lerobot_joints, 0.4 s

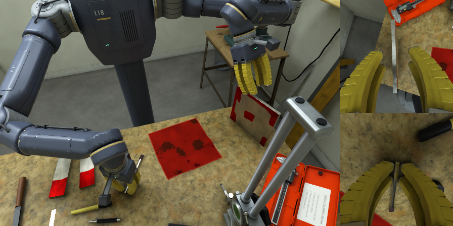R joints 69 24 -78 92 109 -115 -45, 605 -88 904, 0 0 -100, -53 -85 0, 12. L joints 71 68 -58 136 -162 127 35, 501 391 1119, 49 19 -85, 36 -93 0, 46. Camera 921 23 1549, -68 12 -72, 25 97 -7
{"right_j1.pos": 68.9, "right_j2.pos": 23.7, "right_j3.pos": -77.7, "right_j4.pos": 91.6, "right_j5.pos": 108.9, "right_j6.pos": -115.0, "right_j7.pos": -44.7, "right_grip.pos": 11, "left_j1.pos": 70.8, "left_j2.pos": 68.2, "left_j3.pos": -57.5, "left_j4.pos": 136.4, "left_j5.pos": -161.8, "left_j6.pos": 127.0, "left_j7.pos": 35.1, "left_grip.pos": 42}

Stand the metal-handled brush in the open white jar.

{"right_j1.pos": 68.2, "right_j2.pos": 23.6, "right_j3.pos": -76.8, "right_j4.pos": 91.6, "right_j5.pos": 108.8, "right_j6.pos": -115.9, "right_j7.pos": -44.5, "right_grip.pos": 6, "left_j1.pos": 70.8, "left_j2.pos": 68.2, "left_j3.pos": -57.5, "left_j4.pos": 136.4, "left_j5.pos": -161.8, "left_j6.pos": 127.0, "left_j7.pos": 35.1, "left_grip.pos": 41}
